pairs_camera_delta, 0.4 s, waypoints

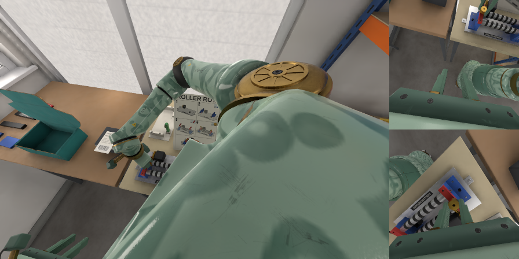R -218 150 610, 1 55 83, -78 -52 35, 22. L -343 327 402, 9 11 99, 98 16 -11, 32. Base. Head -60 55. Camera 670, 0 -57 -82

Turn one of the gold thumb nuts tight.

R: position x=-1 y=+3 z=+0 rotation rx=-0.2 ry=+28.3 rz=+43.7 grip=-22 | L: position x=+0 y=+0 z=+0 rotation rx=+0.0 ry=-0.1 rz=-0.1 | base forward=+0 left=+0 turn_left=+0.0
